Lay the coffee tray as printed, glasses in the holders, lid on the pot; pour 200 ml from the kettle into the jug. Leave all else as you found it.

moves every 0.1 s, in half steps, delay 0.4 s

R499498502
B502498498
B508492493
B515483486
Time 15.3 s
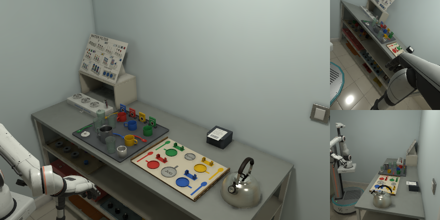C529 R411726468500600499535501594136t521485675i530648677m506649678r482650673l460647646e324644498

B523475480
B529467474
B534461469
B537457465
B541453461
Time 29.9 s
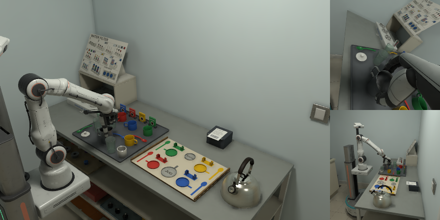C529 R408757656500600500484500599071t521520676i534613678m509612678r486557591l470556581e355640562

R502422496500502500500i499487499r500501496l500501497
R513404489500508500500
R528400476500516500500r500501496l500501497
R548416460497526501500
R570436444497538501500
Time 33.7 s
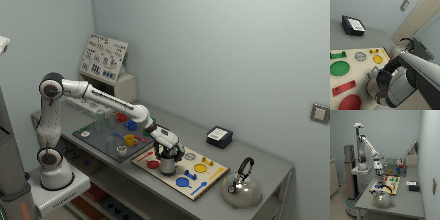C529 R502749579500600500599500486070t521520676i534612678m508611677r486560580l469560573e375642566

R503520499
R496516498
R497510501
R497504501
hold
R498500499
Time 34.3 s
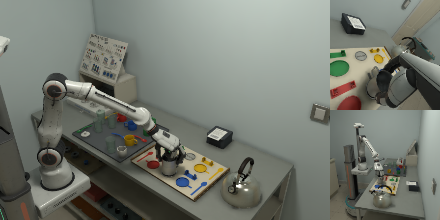C529 R503754579499600500599501486070t521520676i534612678m509611678r486561579l469560572e378643567

hold
Rt502520498i499490499m500491498
Rt500507500i499497500m500497500
Rt500499500i500501500m500501500
Rt500499500i500502500m500502500
Rt500499500i500502500m500502500
R500500500t500499500i500503500m500503500
Rt500496500i500505500m500506500r500499502l500499502
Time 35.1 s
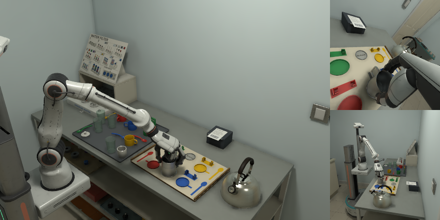C529 R503755579500600500599500486072t521519677i534612678m509611678r486561579l469560572e379643567

Rt500493500i500507500m500508500r500496504l500500504
Rr500497508l500498505
Rt500498500r500499506l501497508
R498496499r500500504
R498484499r500500503l501500503
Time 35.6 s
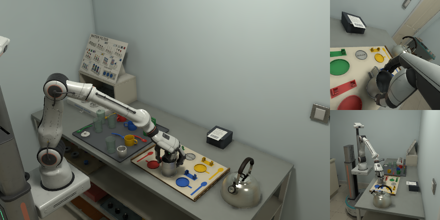C529 R503755579500600500599500486084t521513677i534619678m509619678r486559582l468559574e379643567

R497468501r500500503l501500502
R495446504r500500503l501500502
R492432511500498500500r500500503
R477436535500494500500r500500503l500499502
R458450564502492501500
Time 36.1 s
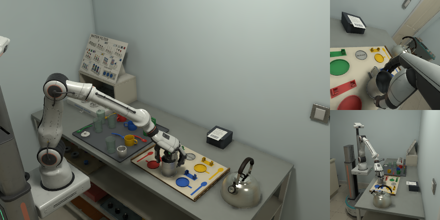C529 R503753579500600500599500486089t521511677i534621678m509622678r486557589l469557582e377642567

R440468588502490501500
R434482601504488500500
R430494608504486500500
R429502610504486502500
R431508606505488503500
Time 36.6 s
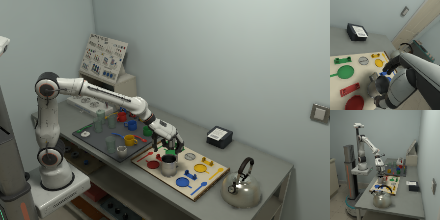C529 R497738589501600501600500490089t521511677i534621678m509622678r486557593l469555585e366641566

R430510608505488503500
R430508608505486503500
R427508609505486503500
R428508607505486503500
R430508608505486503500
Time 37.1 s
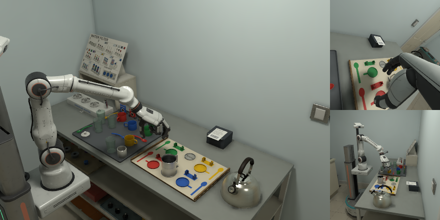C529 R479737618501600503600499502089t521511677i534621678m509622678r486557593l469555585e358640564

R432508609505486503500
R431508606507486504500
R431508606507486504500
R430508608505488503500
R431508606505488503500
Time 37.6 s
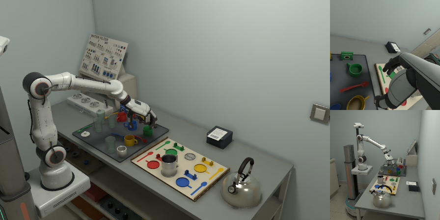C529 R460739648500600506599499514089t521511677i534621678m509622678r486557593l469555585e360640566

R432508609505486503500
R432508609505486503500
R430508608505486503500
R431506606505486503500
R434506605507486504500
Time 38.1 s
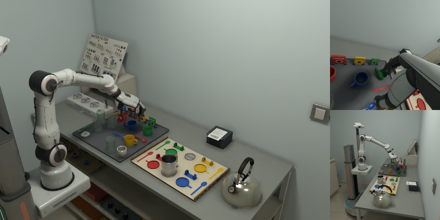C529 R442741678498600509597499526089t521511677i534621678m509622678r486557593l469555585e364641576

R434508605507486504500
R434508605505486503500
R433510607505488503500
R434516605505488503500
R439524595505488503500
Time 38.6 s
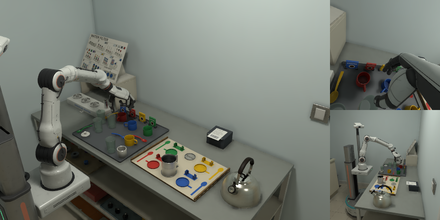C529 R421743711495599512592500539089t521511677i534621678m509622678r486557593l469555585e367645593

R449530580506490501500
R469530551506494501500
R485528524
R497516505504498502500
hold
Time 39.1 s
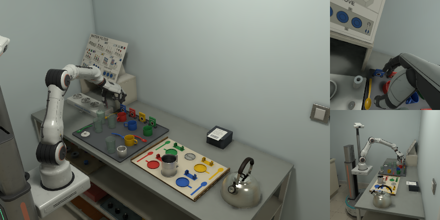C529 R406748736492599513588501548089t521511677i534621678m509622678r486557593l469555585e366654612

hold
hold
R501498498
hold
hold
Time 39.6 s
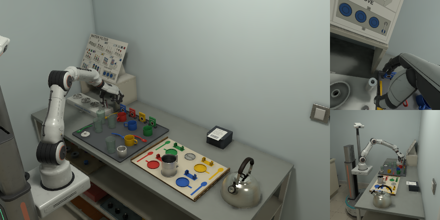C529 R402753742491599515587500550089t521511677i534621678m509622678r486557593l469555585e366656615

R502496496
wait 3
Rt507503501i500505500m500501500
Rt544527499i501522497m500516502r500499507l501500501
Rt573561481i503556482m499540501r497513549l500500520
Rt569591455i503567467m498570486r491572576l488532557
Rt532613432i502553466m497569473r489634543l475592551
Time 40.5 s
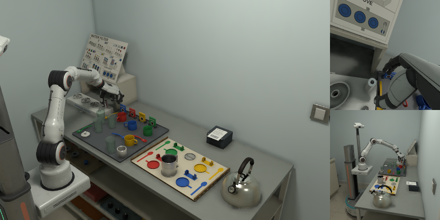C529 R403753742491599515587500550089t522512677i534622678m509622678r486557593l469555585e366656615

Rt483588443i501524480m499564466r492623499l473608516
Rt480540471i501510490m499527478r499568474l484582478
Rt493513490i499499502m499507493r501518487l495533479
Rt486500504i491469526m499469521r501491507l499508493
Rt476480514i485423542m499401527r503435524l503471519
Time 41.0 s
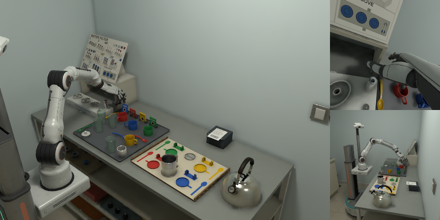C529 R402753742492599515586500550059t604619624i537698644m507700662r475660668l451617649e366656615

Rt457461514i489387532m502361480r508377495l516412516
Rt441448500i497401509m503390439r509382441l524391473
Rt452458489i501443496m504452439r506434431l519423441
Rt473474490i501481496r502484458l512474453
Rt488491492i500496499l504497483
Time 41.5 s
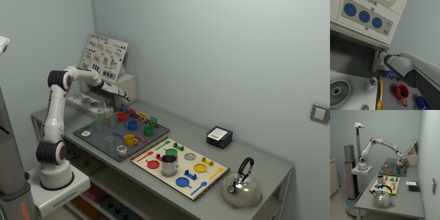C529 R402753742492599513585500552000t580609629i523626682m504610672r480623670l449632646e366656615

Rt494496494i501496499m500499497r500500492l501500493
Ri501496499m501499497
Rt498498498m501500495
hold
hold
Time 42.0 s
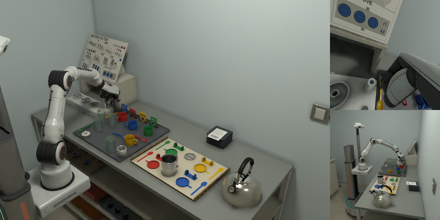C529 R403753742491599515587500550000t532565617i524572678m508562611r486556600l468554590e366656615

hold
R505512496
R508526493
R511538492
R509540491
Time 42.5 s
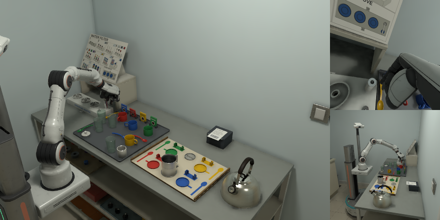C529 R403753742491599515587500550000t530563614i525569677m509562605r486557594l468555585e366656615

R505540494
R503534495
R502528496
R501522498
R501518498
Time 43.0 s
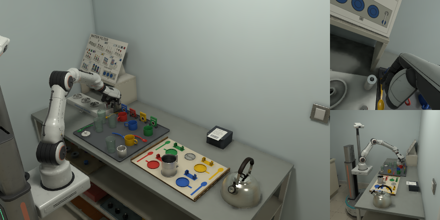C529 R404762741491599515587500550000t530563614i525569677m509562605r486557594l468555585e367658617

R499514497
R499508497
R499508497
hold
hold
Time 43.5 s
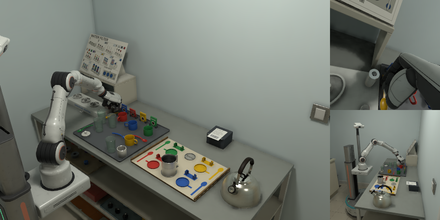C529 R405769741491599515587500550000t530563614i525568677m509562605r486557594l468555585e368660619

Ri499501500
hold
hold
R497502494i500498499
R496498491i500499500
R500498487
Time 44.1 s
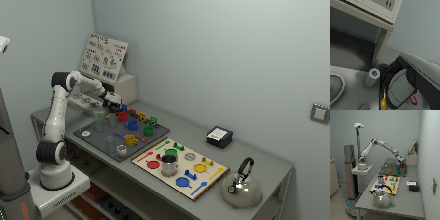C529 R405769741491598515587500550000t530563614i524567677m509562605r486557594l468555585e368660619

R505498482i500499500
R509498482i499502501
R510498485
R508498489i500501500
R506496492
